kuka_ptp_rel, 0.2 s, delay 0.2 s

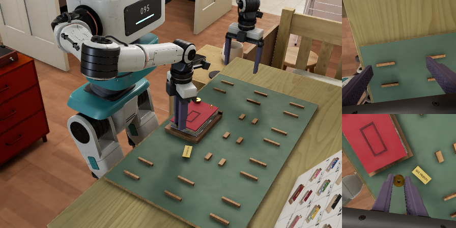R joints 103 34 -110 120 -87 74 -151, 364 -115 96, 0 0 -100, 81 -58 0, 23. L joints 92 76 -96 120 -92 87 -46, 374 343 106, 0 0 -100, 100 -1 0, 117. Torso joints 378. Base. Camera 863 -970 844, -43 69 -58, 84 54 1

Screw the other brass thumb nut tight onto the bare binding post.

R: PTP_REL {A1 -0.68, A2 -9.05, A3 1.37, A4 -7.43, A5 1.92, A6 0.20, A7 -2.78}
R: GRIP(13.4)
L: PTP_REL {A1 0.15, A2 0.00, A3 0.11, A4 0.01, A5 0.16, A6 0.21, A7 0.01}
SET_torso({t1 -1.4})
